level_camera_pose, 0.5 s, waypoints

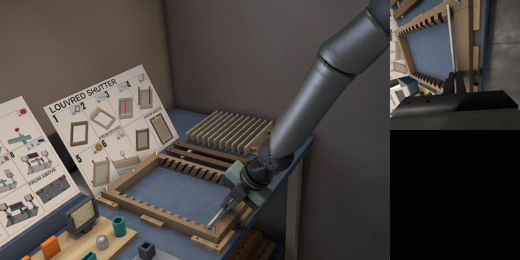R 35 604 767, -47 82 32, 68 57 -46, 5. Base. Camera 1459, -3 45 89, 100 8 0
R509651442453582532568557454005 B500500500

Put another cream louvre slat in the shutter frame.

R510648442454583531569555454020
